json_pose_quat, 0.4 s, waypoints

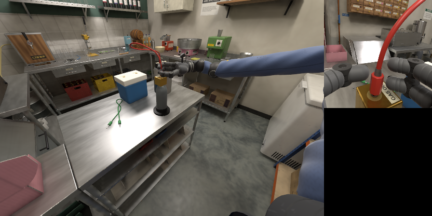R 762 -129 1133, -5 100 -6, 100 5 5, 24, tips 0 -24 159, 15 22 160, -15 23 160. Base. Camera 141 -24 1342, 78 -16 -60, -20 -98 0
{"arm": {"position": [0.762, -0.129, 1.133], "rotation": [0.484, -0.488, -0.539, -0.487], "gripper": 0.024, "thumb": [0.000, -0.024, 0.159], "index": [0.015, 0.022, 0.160], "middle": [-0.015, 0.023, 0.160]}, "base": [0.000, 0.000, 0.000]}

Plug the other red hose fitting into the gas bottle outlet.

{"arm": {"position": [0.763, -0.129, 1.138], "rotation": [0.491, -0.506, -0.532, -0.468], "gripper": 0.022, "thumb": [0.000, -0.024, 0.158], "middle": [-0.015, 0.022, 0.160]}}
